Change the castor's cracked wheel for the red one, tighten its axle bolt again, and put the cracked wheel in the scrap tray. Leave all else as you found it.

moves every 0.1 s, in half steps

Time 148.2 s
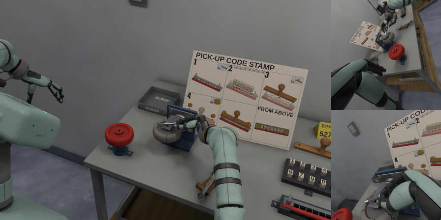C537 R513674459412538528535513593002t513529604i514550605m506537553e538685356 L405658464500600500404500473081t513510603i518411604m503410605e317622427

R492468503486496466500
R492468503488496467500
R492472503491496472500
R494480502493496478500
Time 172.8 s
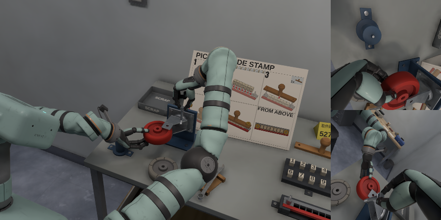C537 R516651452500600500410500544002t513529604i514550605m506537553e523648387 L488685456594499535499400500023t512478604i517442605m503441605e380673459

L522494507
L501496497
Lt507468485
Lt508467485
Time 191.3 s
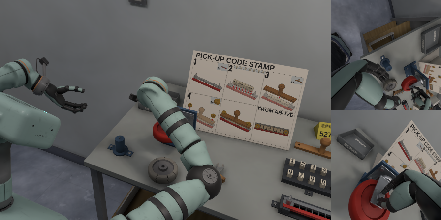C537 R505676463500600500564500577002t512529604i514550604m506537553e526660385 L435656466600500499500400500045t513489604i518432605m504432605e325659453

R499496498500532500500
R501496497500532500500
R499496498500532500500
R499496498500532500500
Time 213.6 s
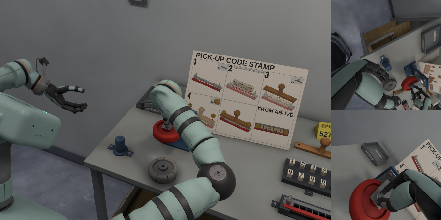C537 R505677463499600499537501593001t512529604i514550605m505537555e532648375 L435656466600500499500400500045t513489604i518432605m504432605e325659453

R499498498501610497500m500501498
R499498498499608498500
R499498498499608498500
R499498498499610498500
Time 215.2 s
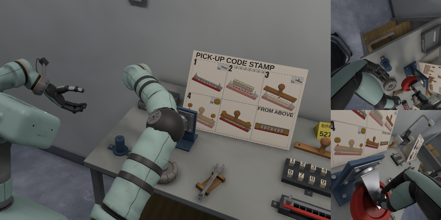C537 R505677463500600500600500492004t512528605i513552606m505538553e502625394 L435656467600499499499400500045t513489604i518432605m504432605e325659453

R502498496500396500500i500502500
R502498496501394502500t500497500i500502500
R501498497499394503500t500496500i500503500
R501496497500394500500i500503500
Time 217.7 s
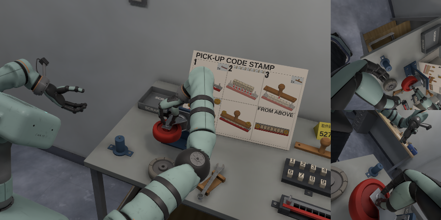C537 R505676463500600500402500522004t513527604i513550606m505536562e519654392 L435656467600500499500400500045t513489604i518432605m504432605e325659453

Rt501509497i502489496m500500497
R499498496500524500500t501510497i502489496
R499498496500568500500m500500497
R501498494500596500500t501510497m500500497
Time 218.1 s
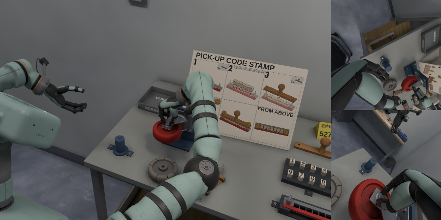C537 R505677463501600499415501553002t512528604i514549605m505537559e525656386 L435656467600500499500400500045t513489604i518432605m504432605e325659453

R501498494500606500500
R501498497501608502500m500500497
R501498497503608501500
R499498496503606501500
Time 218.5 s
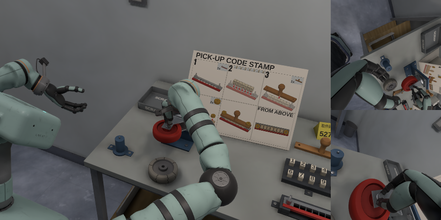C537 R505677463501600499480501598002t512529604i514549605m505537555e533652374 L435656466600500499500400500045t513489604i518432605m504432605e325659453

R498498497501606502500t503509497m500500498
R498498497500606500500
R498498497502608499500
R499498498502608499500m500501499
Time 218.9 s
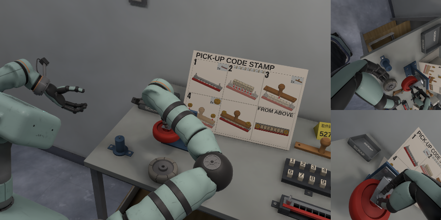C537 R505677463499600500557501582002t512529604i514549605m505537554e529642376 L435656467600500499500400500045t513489604i518432605m504432605e325659453

R499498498499608498500
R499498498499608498500
R497498499501608497500
R499498498499606498500
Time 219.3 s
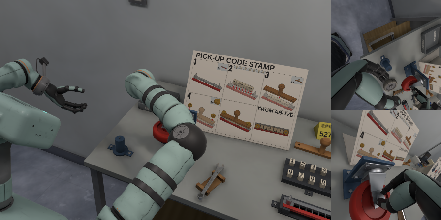C537 R505677463499600500599501514003t512528604i514549605m505538553e514631388 L435656466600500499500400500045t513489604i518432605m504432605e325659453

R498500497498606497500e391468564
R499498498498584497500e401478550
R497496499501540497500t504510497i501491497
R499498498502510499500
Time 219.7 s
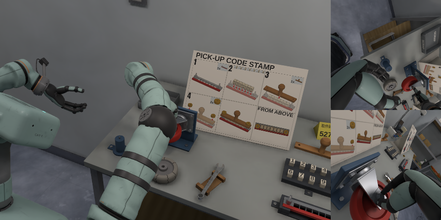C537 R505677463500600500595500467002t512529604i513549605m505538553e497625397 L435656467600500499500400500045t513489604i518432605m504432605e325659453

hold
hold
R499496498500498500500t502505499i501495499
R499496498500488500500t499500500i500499500
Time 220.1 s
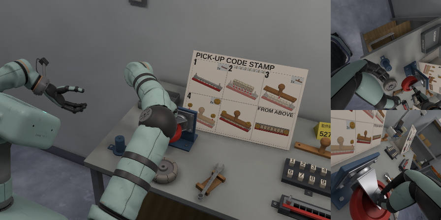C537 R505677463500600500595500469003t512528604i513550606m505538553e497625397 L435656467600500499500400500045t513489604i518432605m504432605e325659453

R501496497500450500500t500499500i500501500
R501498497500412500500t500498500
R501498497501396502500t500497500i500501499
R501498497501394502500t500497500i500502500
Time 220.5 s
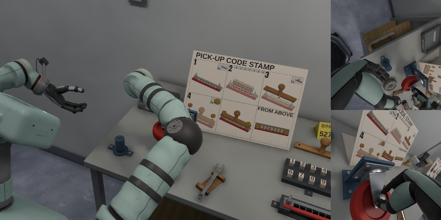C537 R505677463500600499594500533007t512526604i513552605m505538553e511627388 L435656467600500499500400500045t513489604i518432605m504432605e325659453

R501498497501394502500
R501496497501394502500t500500499i500502500
R499498496501394502500t501500500m500500502
R502498496501392502500t500499501m500498504
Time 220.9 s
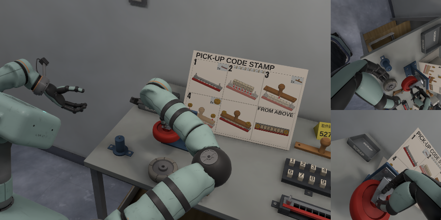C537 R505677463501600499541500591009t512525604i513554605m505538554e528638376 L435656467600500499500400500045t513489604i518432605m504432605e325659453

R502498496499392503500t500499501m500499506
R501498497499394503500i500501500m500500503
R502498499499394503500m500500502
R500500500499392503500m500500502
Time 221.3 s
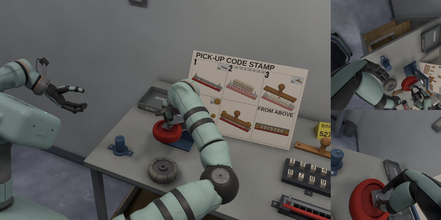C537 R506676463501600499461501592010t512524605i513555605m505536559e533648372 L435656466600500500500400500045t513489604i518432605m504432605e325659453

R499500498499392503500
R499500498499394503500m500500502
R497498499499394503500m500500502
R494496499500400500500e420504596
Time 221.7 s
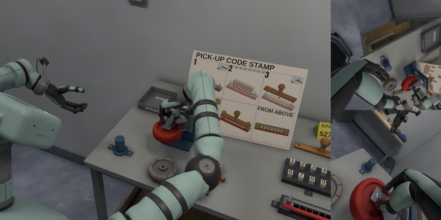C537 R506676463500600500407500536010t512524605i513556605m505536561e525654386 L435656467600500500500400500045t513489604i518432605m504432605e325659453

R493498497500438500500m500500502
R495500496499478498500
R499498496499496498500
hold
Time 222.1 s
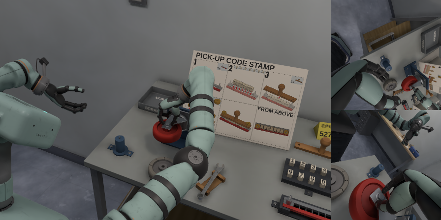C537 R505677463500600500402500517010t512524605i513556605m505536563e518654393 L435656466600500499500400500045t513489604i518432605m504432605e325659453

hold
R498498497
hold
Rt500505500i500495500
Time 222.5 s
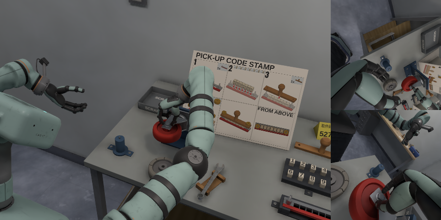C537 R505677463500600500402500518009t512524605i513556605m505536563e518654393 L435656467600500499500400500045t513489604i518432605m504432605e325659453

hold
Rt500505500i500495500
Rt500503499i500496499m500500499
Rt501506498i501493498m500500498
Rt501509497i501491497m500500497
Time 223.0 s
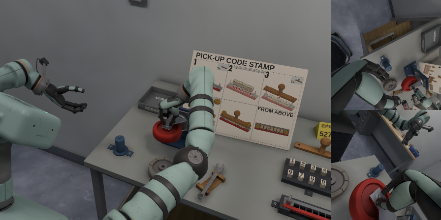C537 R505677463500600500402500518002t513529604i513550605m506536561e518654393 L435656467600500499500400500045t513489604i518432605m504432605e325659453

R499498496500524500500m500500497e515520490
R499498496500568500500t501509497i502491497m500500497
R501498494500598500500m500500497
R501498494500606500500
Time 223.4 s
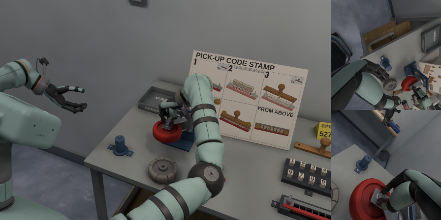C537 R505677463501600499425501566001t511529604i514550605m506536558e527658384 L435656467600500499500400500045t513489604i518432605m504432605e325659453

R499498496503608501500m500500497e538496443
R499498498503608501500
R499498498501608502500
R498498497500608500500t504509498i500492497m500500498
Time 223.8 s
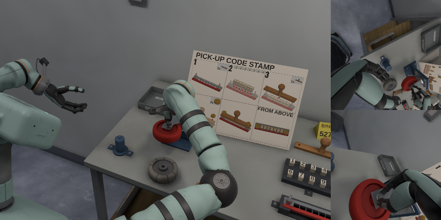C537 R505677463500600499497501600001t511529604i514550605m506536555e533653374 L435656466600500499500400500045t513489604i518432605m504432605e325659453

R498498497500608500500
R499498498502610499500
R499498498502610499500m500501499
R499498498499608498500
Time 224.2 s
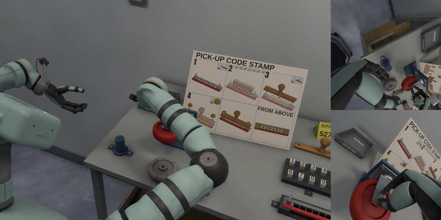C537 R505677463499600500572501570002t511529604i513550605m506537553e527643379 L435656466600500499500400500045t513489604i518432605m504432605e325659453

R499498498499608498500e426440562 Le504504502
R499498498499610498500
R499498498498610497500
R499500498498610497500e384456564
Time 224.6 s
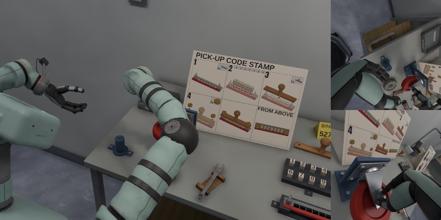C537 R505677463499600500600501495002t511529604i513550605m506537553e510630391 L435656466600500499500400500045t513489604i518432605m504432605e325660453

R501498497501584497500
R499496498501540497500t505509497i501492498
hold
hold
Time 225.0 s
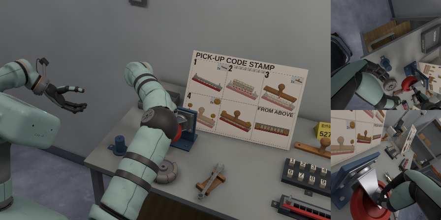C537 R505677463500600500595500467002t512530604i513550605m506537553e498626397 L435656467600500499500400500045t513489604i518432605m504432605e325660453

hold
R501496497500498500500t502504499i501496499e492498503
R502496499500488500500t499500500i500500499e498494497
R502496499500452500500t500499500i500501500
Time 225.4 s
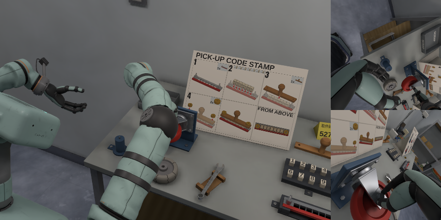C537 R505677463500600499597500476003t512529604i513552605m506537553e498625396 L435656467600500499500400500045t513489604i518432605m504432605e325660453

R502496496500414500500t500498500i500501500
R501498494501398502500t500498500i500502500
R501496494501396502500t500497500i500502500
R501496497501396502500i500502500
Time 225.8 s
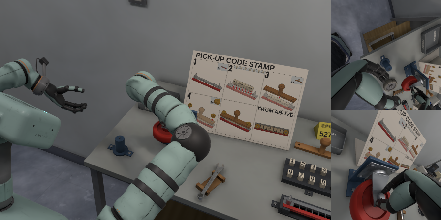C537 R505677463500600499586500550007t512526604i513554605m506537553e516628385 L435656466600500499500400500045t513489604i518432605m504432605e325660453

R502498499501394502500t500498500m500500502
R501498497501394502500t500498500m500499505
R502498496501396502500m500500505
R502498496501396502500
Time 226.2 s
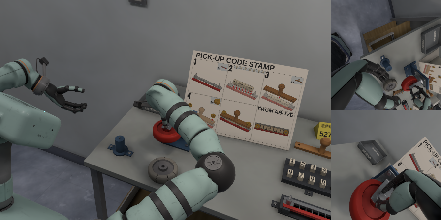C537 R505677463501600499524500597010t512524604i513555605m506537558e530640374 L435656467600500499500400500045t513489604i518432605m504432605e325660453

R501498497499394503500m500501503
R502498499499394503500
R502498499499396503500
R502498499499396503500m499500502
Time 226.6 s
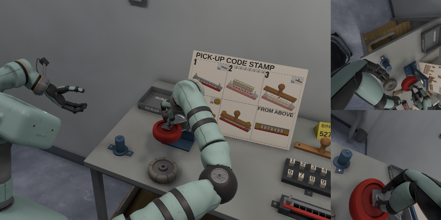C537 R506676463501600499447501585010t512524604i513555605m506538560e532650374 L435656467600500500500400500045t513489604i518432605m504432605e325660453

R499498498499394503500
R497498499499394503500
R496498498500402500500m500499501e429512594
R496500498500438500500
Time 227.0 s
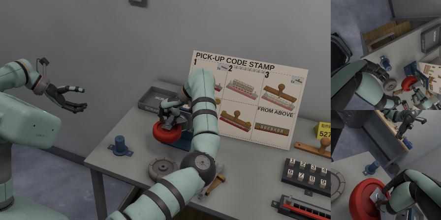C537 R506676463500600501404500527010t512524604i513555605m505537562e522654389 L435656467600500500500400500045t513489604i518432605m504432605e325659453

hold
hold
R498496494
Rt501502500i500497500
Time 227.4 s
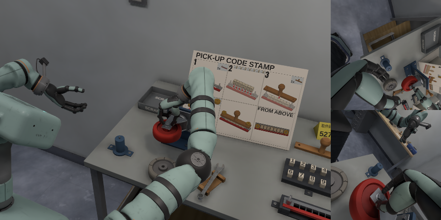C537 R505676463500600500403500523010t512524604i513555605m505536562e520654392 L435656466600500499500400500045t513489604i518432605m504432605e325659453

Rt501504500i500495500
Rt500504500i500495500
Rt500504500i500495500
Rt500501500i500498500
Rt501503499i501495498
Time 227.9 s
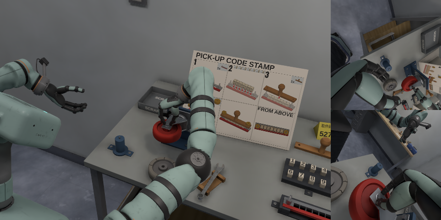C537 R505677463500600500403500523003t513528604i513550605m505536562e520654392 L435656467600500499500400500045t513489604i518432605m504432605e325660453

Rt501507498i502491497m500500497
Rt501508497i502491496
R499498496500506500500t500509498i501490497
R499500496500544500500m500500497e528528474
R499500496500586500500i501491497
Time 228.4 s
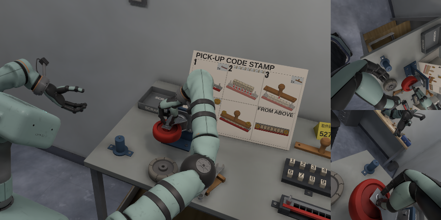C537 R505677463501600499411501545002t511528604i513549605m505537558e523657389 L435656467600500499500400500045t513489604i518432605m504432605e325659453

R502498496500604500500t502509497m500500497
R502498496501606502500
R501498497503606501500t504508497m500500498
R501498497503606501500
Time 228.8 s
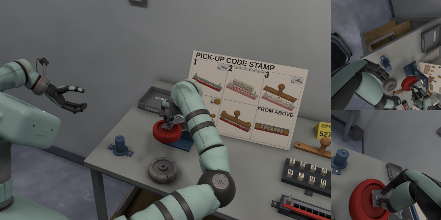C537 R505677463501600499471501596002t512529604i513549605m505537555e533655375 L435656467600500499500400500045t513489604i518432605m504432605e325660453

R499498496501606502500m500500498
R498498497500606500500
R499498498500608500500
R499498498502608499500m500501498
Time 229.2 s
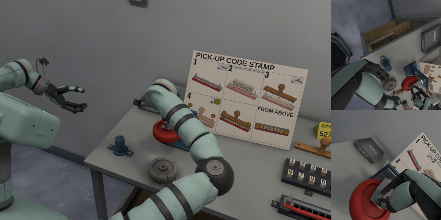C537 R505677463499600499549501587002t512529604i513549605m505537554e530645376 L435656466600500499500400500045t513489604i518432605m504432605e325659453

R499498498501606497500
R499498498499606498500
R499498498499608498500e419442562 Le504502502
R499498498499608498500
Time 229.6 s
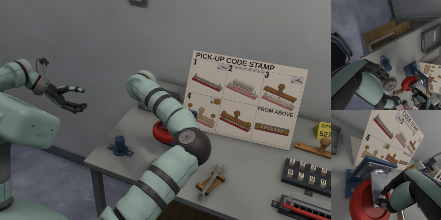C537 R505677463499600500597501525003t512528604i513549605m505538552e517633387 L435656466600500499500400500045t513489604i518432605m504432605e325659453

R498500497498608497500e395456562
R499498498498600497500e388466556
R499496498501562497500
hold
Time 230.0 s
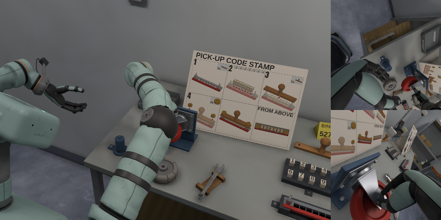C537 R505677463500600500595500468003t511529604i513550605m505538552e498626397 L435656467600500499500400500045t513489604i518432605m504432605e325659453

hold
hold
R499496498t503506499i501493498
R499492498t501502500i500498500
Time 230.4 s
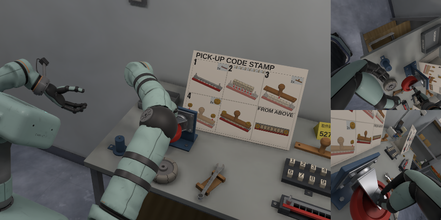C537 R505677463500600500595500468003t511529604i513550605m505538552e497625397 L435656467600500499500400500045t513489604i518432605m504432605e325659453

R499478496t500499500i500501500
R501464494500502500500t500498500
R512454485t500495500i500504500m500500502e489478491
R527452469500502500500t500495500i499506500m500498503e501468477
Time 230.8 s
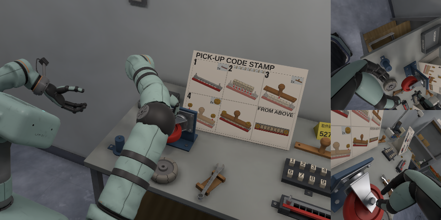C537 R507669461500600500594500467006t512526604i513552605m505538553e496622395 L435656467600499499499400500045t513489604i518432605m504432605e325659453

R551464444502504499500t501496500m500500504e537470455
R571482423500506500500t501498501m500498504
R576490417500506500500t501499501i500501500m500500506
R569492424
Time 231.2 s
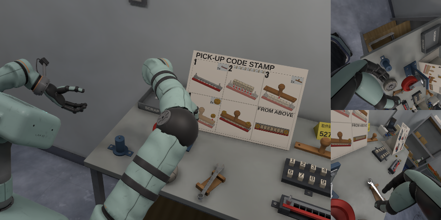C537 R522665446500600501593500463011t512523605i513556605m505536559e507615381 L435656466600500499500400500045t513489604i518432605m504432605e325659453

R549494445498504501500
R531494464m500500502
R515496483
Rm500500501
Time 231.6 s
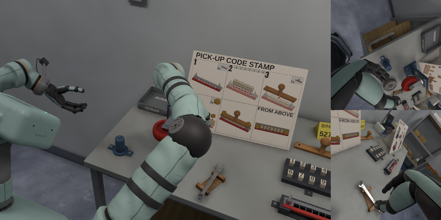C537 R528665440500600500593500462011t513523605i513556605m505536562e513614374 L435656467600500499500400500045t513489604i518432605m504432605e325659453

hold
hold
Rt500499500i500502500m500500501
Rt500492501i500510502m499501508
Rt500480502i501519502m498511529
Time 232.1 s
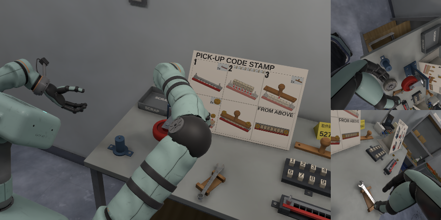C537 R528665440500600500593500462019t512518606i513563607m505536568e513614374 L435656467600500499500400500045t513489604i518432605m504432605e325659453

Rt500472499i503524500m498537540
Rt500475497i503522497m499549532
Ri504514497m500536514
Rm500520501
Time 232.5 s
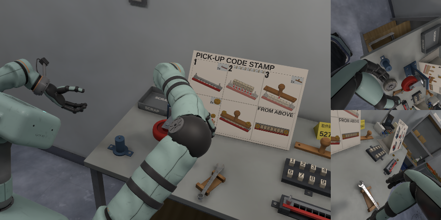C537 R528665440500600500593500462081t512491604i517588605m503582606e513614374 L435656467600500499500400500045t513489604i518432605m504432605e325659453

Rm500510499
hold
R504504492501502497500t500505501i500494501m500493500
R513516484501504497500t500511501i500489501m500488500
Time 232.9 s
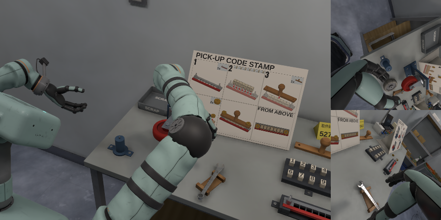C537 R528666439501600500592499461079t513493604i518585605m503584606e514614373 L435656467600500499500400500045t513489604i518432605m504432605e325659453

R527536472498508497500t500514501i500488501m500489500
R543560456497514495500t500512500i500489500m500489500
R550572452498518494500t500511500i500489500m500488500e523520491
R548576453497516492500t500512500i500490500m500488500e510512500
